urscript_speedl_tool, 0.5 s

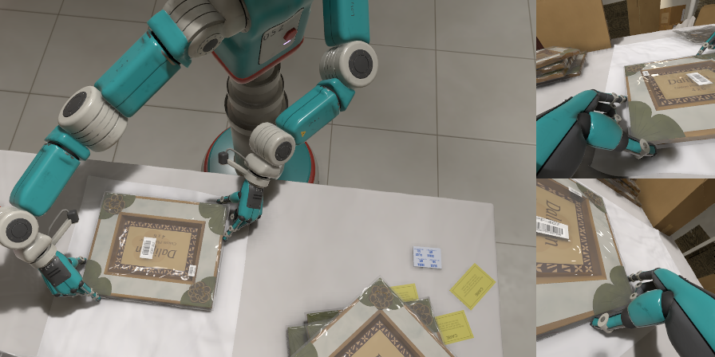R -310 837 172, 16 98 9, 54 -1 -84, 41, tips 18 -2 82, 11 69 82, 4 29 49, -7 26 44, -14 26 40. L -80 836 279, -67 72 -17, -22 1 97, 42, tips 11 4 82, 15 -67 83, 4 -29 50, -7 -26 44, -14 -25 40. Camera 849, 0 92 39, 100 0 0

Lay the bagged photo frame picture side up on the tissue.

speedl(in_tool([0.023, 0.010, -0.070, 0.00, -0.06, 0.00]), a=5) # right
rq_move(98) # right
set_thumb([-0.027, -0.025, 0.000]) # right
set_index([-0.001, 0.004, 0.000]) # right
set_middle([0.000, 0.000, 0.000]) # right
set_ring([0.000, 0.000, 0.000]) # right
set_little([0.000, 0.000, 0.000]) # right
speedl(in_tool([0.010, 0.008, -0.072, 0.00, 0.00, 0.00]), a=5) # left
rq_move(88) # left
set_thumb([-0.003, 0.022, -0.003]) # left
set_index([-0.016, -0.015, -0.003]) # left
set_middle([0.000, 0.000, 0.000]) # left
set_ring([0.000, 0.000, 0.000]) # left
set_little([0.000, 0.000, 0.000]) # left
